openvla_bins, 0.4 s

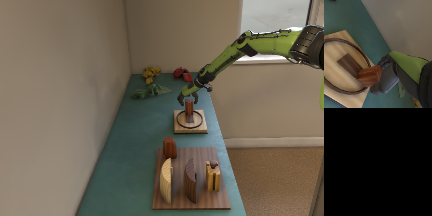R 153 -30 1561, 8 66 74, -100 8 4, 57, tips 15 11 125, 24 82 125, 6 83 125, -10 40 66. Base. Camera 1547, -4 -90 -44

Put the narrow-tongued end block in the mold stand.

127 106 117 128 128 128 152 128 128 128 128 128 128 128 128 128 128 128 128 128 128 128
